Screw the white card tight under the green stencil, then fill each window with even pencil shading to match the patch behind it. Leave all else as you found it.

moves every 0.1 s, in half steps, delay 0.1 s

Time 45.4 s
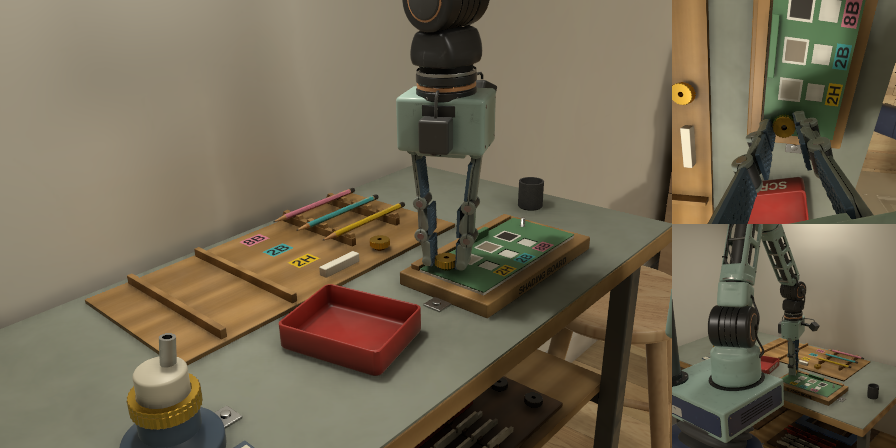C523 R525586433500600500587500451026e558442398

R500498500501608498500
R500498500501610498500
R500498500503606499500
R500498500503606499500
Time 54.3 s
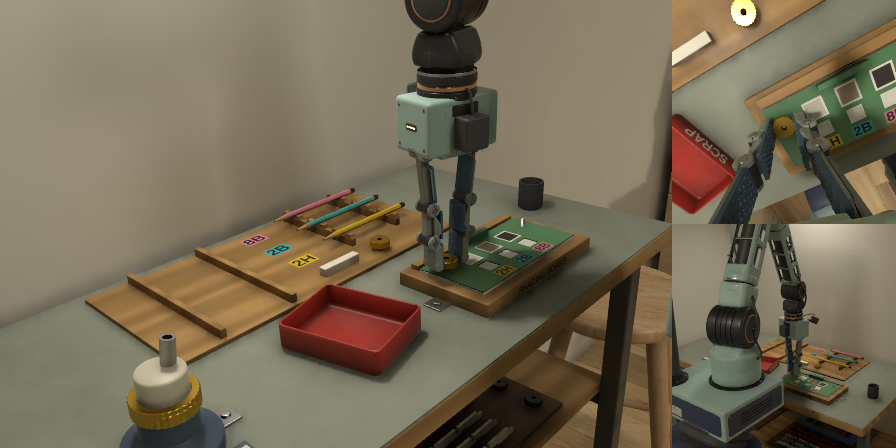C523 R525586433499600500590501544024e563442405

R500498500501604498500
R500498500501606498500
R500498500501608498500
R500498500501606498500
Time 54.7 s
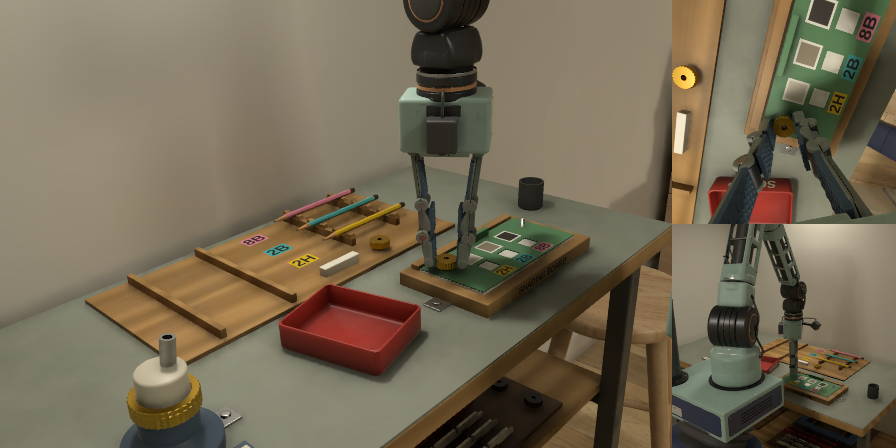C523 R525586433500600500594500466024e559442400

R500498500500606500500
R500498500500608500500
R500498500501606498500
R500498500501606498500
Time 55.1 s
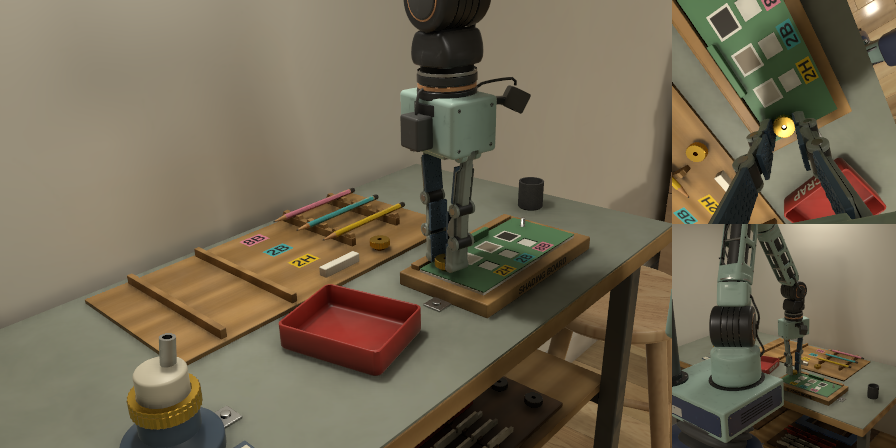C523 R525586433500600500541500409024e556443394

R500498500501606498500
R499498502501606498500
R499498502501606498500
R499498502503600499500
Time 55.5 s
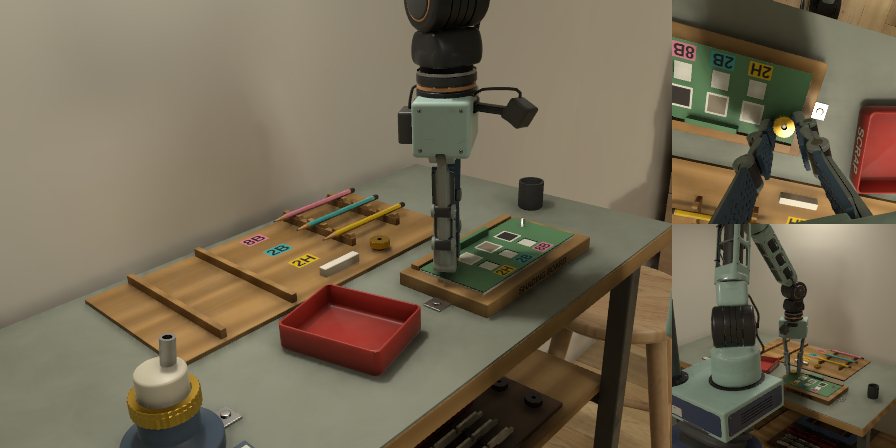C523 R525586433500600499464499407024e551445388

R499496502503560499500
R499496502503522499500
hold
hold
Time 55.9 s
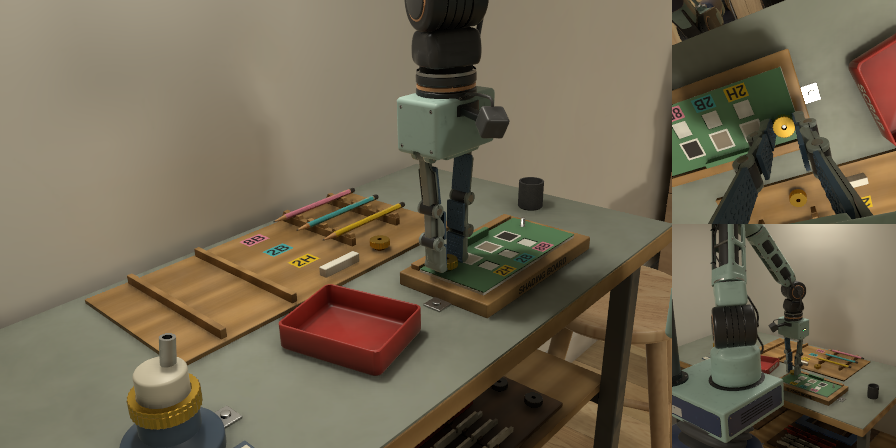C523 R525586432500600500425500434024e548447383

R499496502500500500511
hold
hold
hold
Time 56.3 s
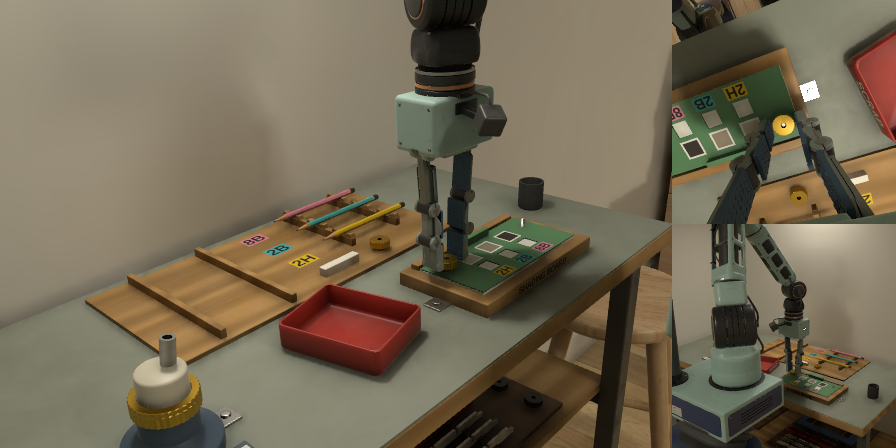C523 R524586433500600500424500435034e548447383

R503502499500490500500
R503502499500454500500
R500500500500416500500
R500500500500398500500
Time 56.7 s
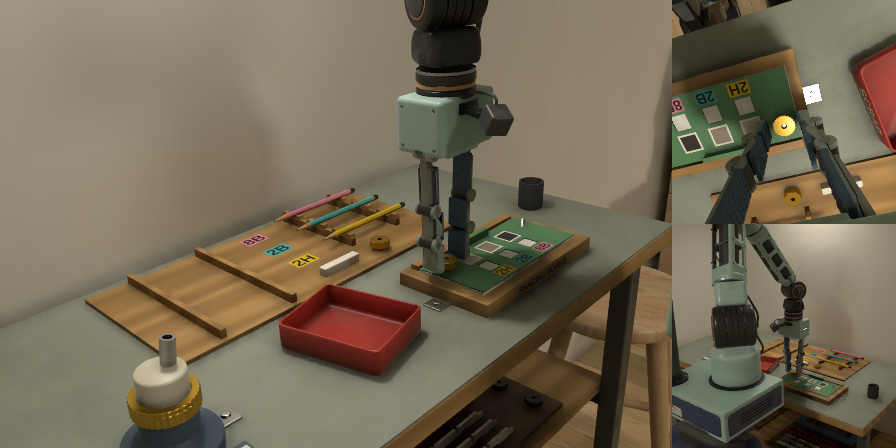C523 R525586433500600500435500424035e549446385

R500500500499392502500
R500500500499394502500
R500500500500392500500
R500500500500392500500
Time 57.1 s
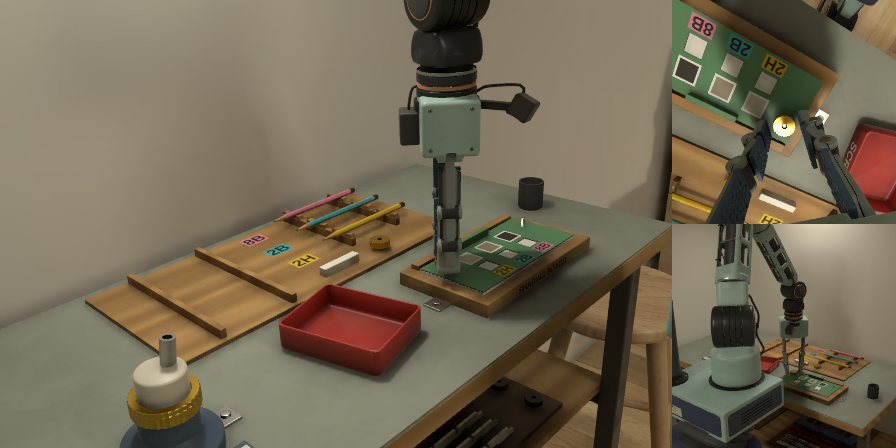C523 R525586433500600500507500400035e554444391

R500500500498394499500
R500500500498394499500
R500500500499394502500
R500500500499394502500
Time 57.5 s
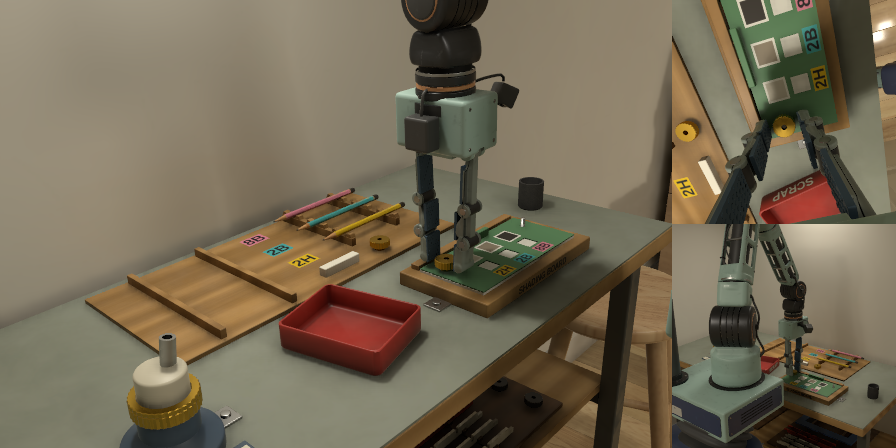C523 R525586433500600500576500436035e557443397

R500500500498392499500
R498500499498394499500
R500500500499394502500
R502500501499396502500
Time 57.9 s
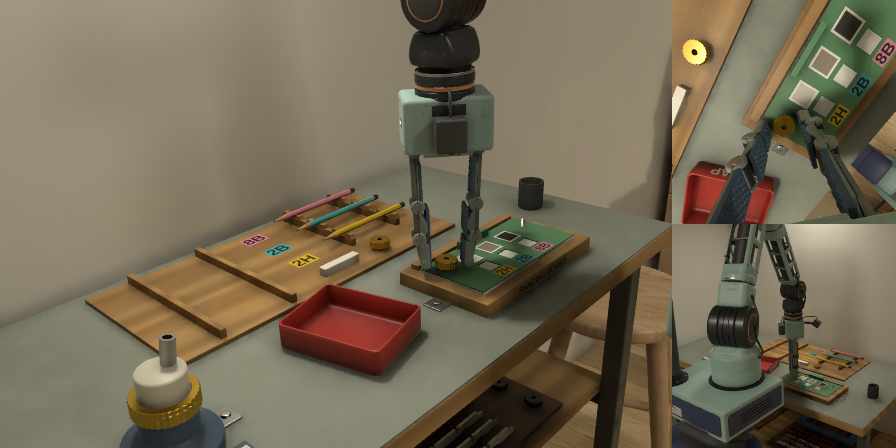C523 R525586433500600500599500511035e561442402

R501498498500392500500
R500500500500394500500
R500500500498394499500
R500500500498392499500
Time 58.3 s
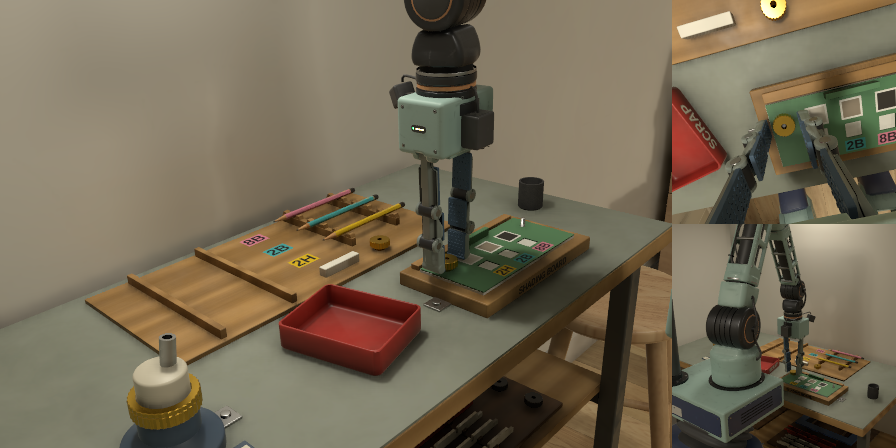C523 R525586433500600501562500578036e565441407

R500500500500392500500
R500500500499394502500
R500500500497394501500
R500500500498394499500
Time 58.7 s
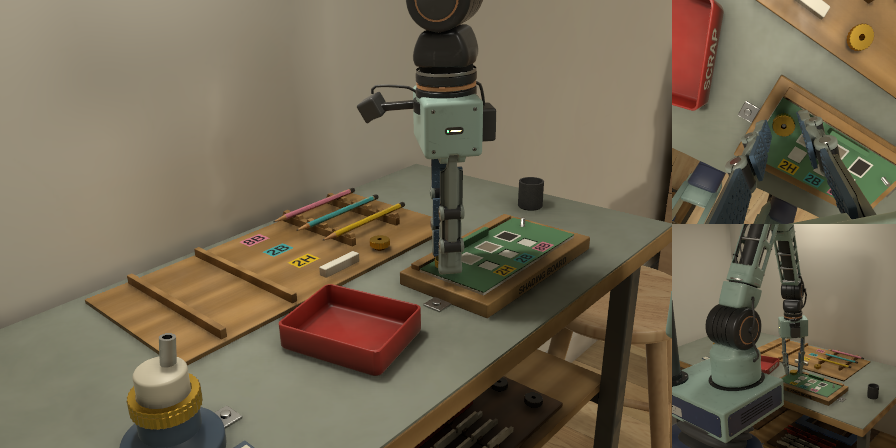C523 R525586433500600500487500599036e568442412

R500500500500392500500
R500500500500394500500
R501502498500394500500
R500502500497394501500
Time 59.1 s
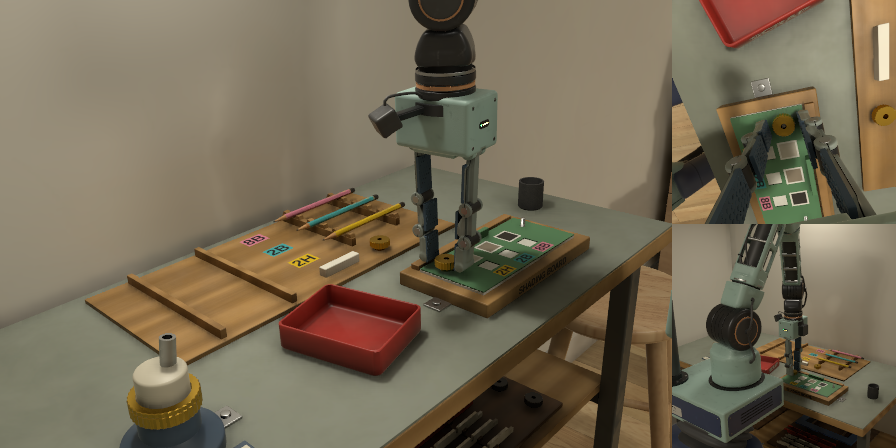C523 R525586433500600500419500559035e572443418

R500500500497394501500
R500500500499394502500
R501500498500394500500
R500500500500394500500
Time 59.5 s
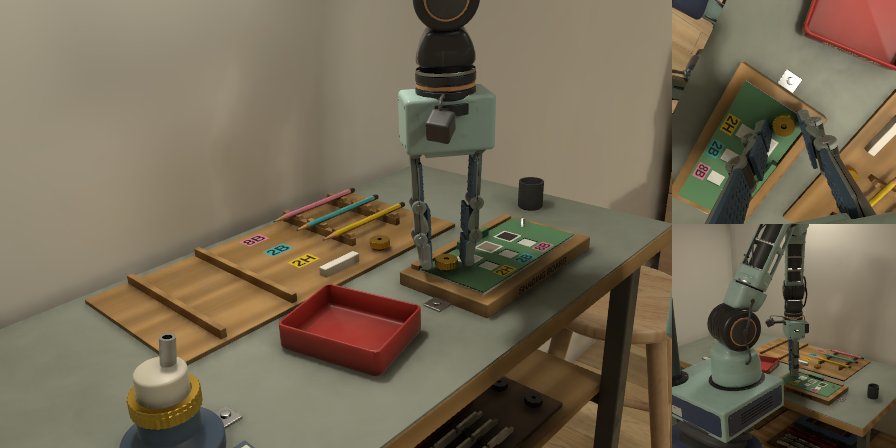C523 R525586433500600500401500484035e576444424

R499500502500392500500
R500500500498394499500
R500500500497402501500
R500500500499438502500
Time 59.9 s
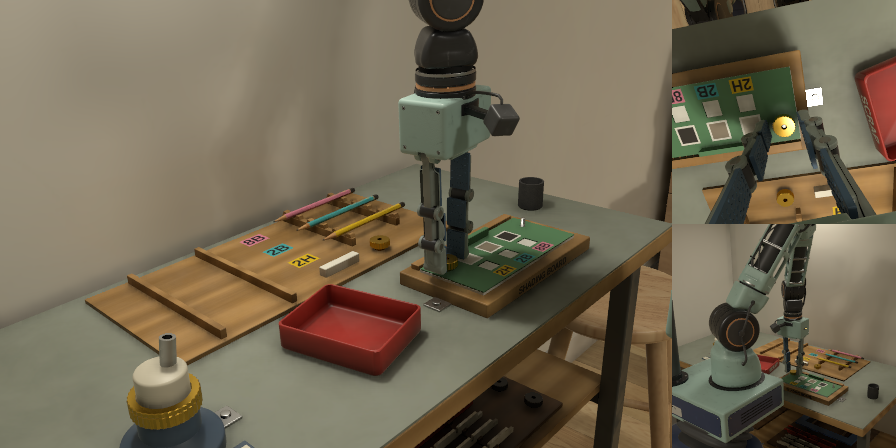C523 R525586433500600500443501418035e580447431

hold
hold
R499500502500502500479
hold
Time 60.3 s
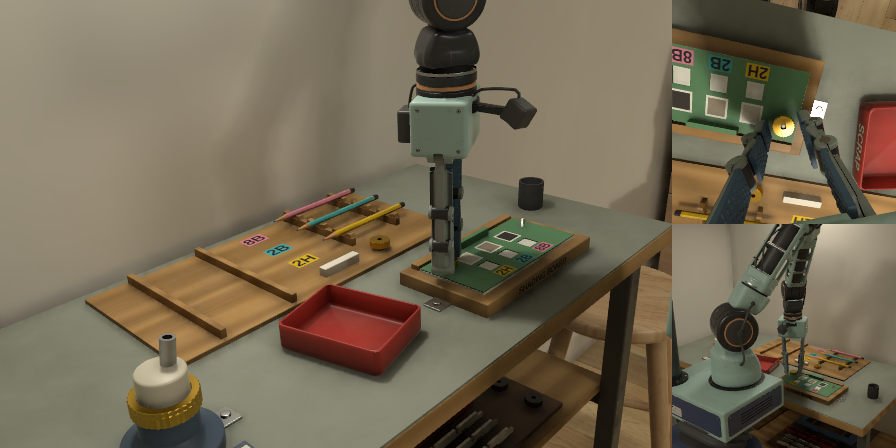C523 R525586433500600500468500405036e582448434

R500500500
hold
hold
hold
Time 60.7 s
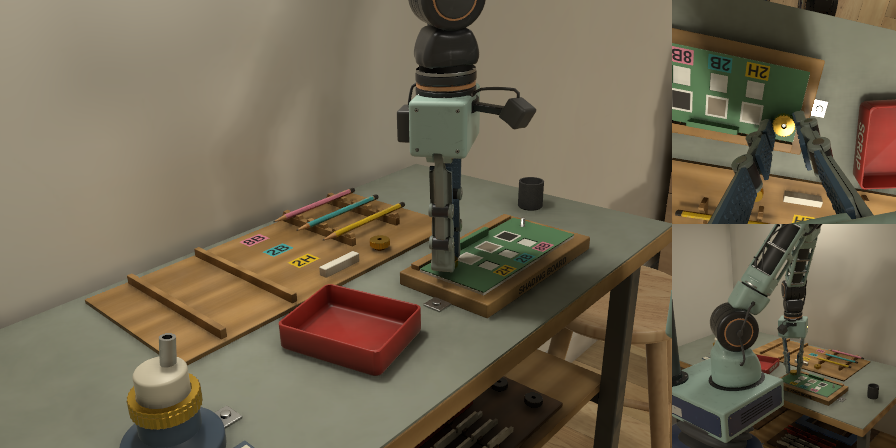C523 R525586433500600500467500405026e582448434

R500502500500544500500
R500502500500588500500
R500500500501606498500
R501500498501608498500
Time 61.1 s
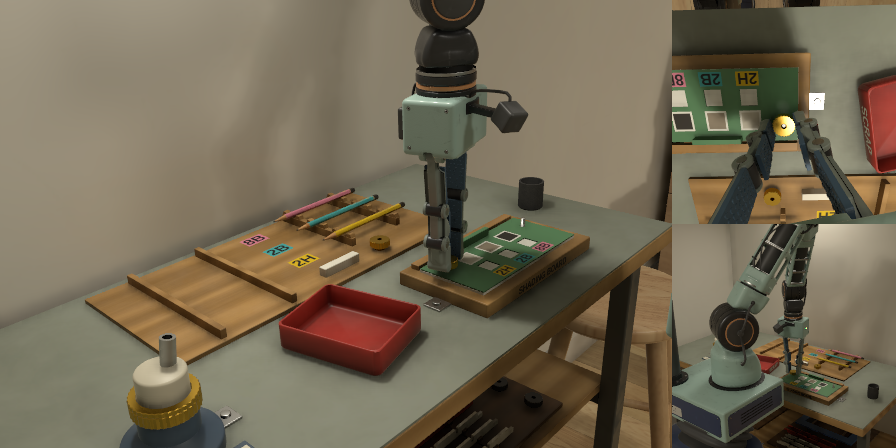C523 R525586433500600500440500420026e580447431

R501500498501606498500
R501500498501604498500
R500500500501606498500
R500500500501606498500
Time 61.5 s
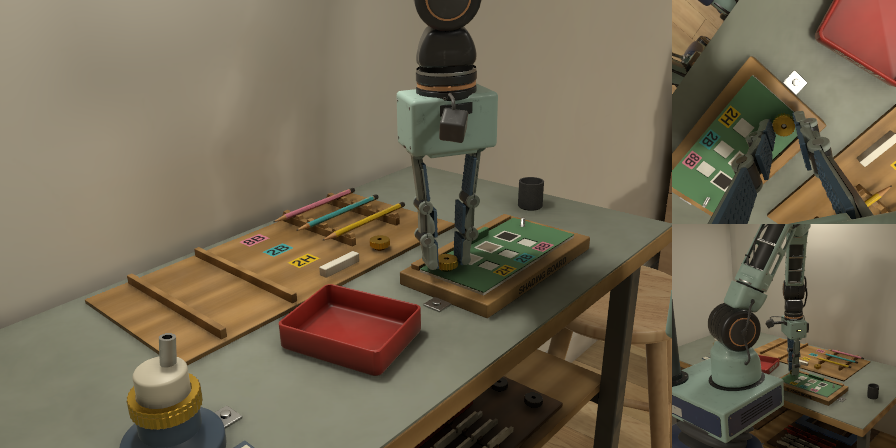C523 R525586433499600500401499489026e576444424

R500500500501608498500
R500500500501606498500
R500500500501606498500
R500500500501606498500
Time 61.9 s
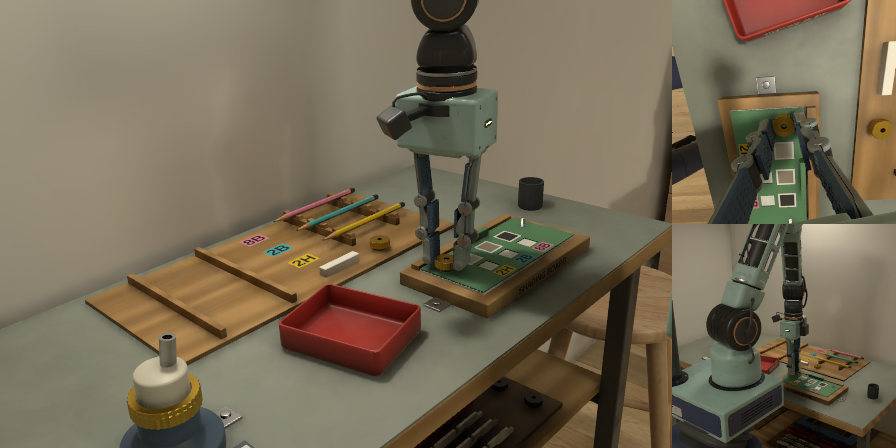C523 R525586433499600500423500563026e572443418

R500500500501606498500
R500500500500606500500
R500500500500606500500
R500500500501608498500
